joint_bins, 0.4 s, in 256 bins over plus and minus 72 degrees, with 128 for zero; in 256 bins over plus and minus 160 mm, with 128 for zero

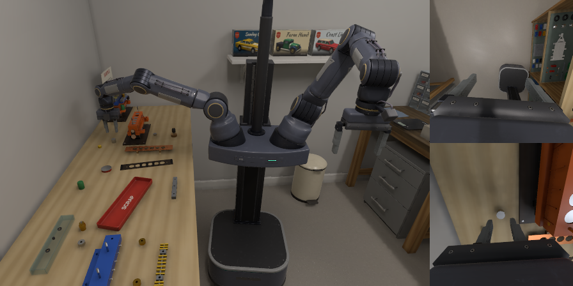R joints 88 51 -43 47 42 73 51, -75 -783 77, 0 0 -100, -17 99 0, 38. L joints -7 23 0 78 -20 83 10, 495 237 321, 0 0 -100, 0 -100 0, 110. Torso joints 574. Base. Camera 1193 -133 697, -88 -6 -47, -7 100 1

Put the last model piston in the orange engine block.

129 133 130 127 129 124 128 88 128 128 128 128 128 128 128 255 128 128 128 128
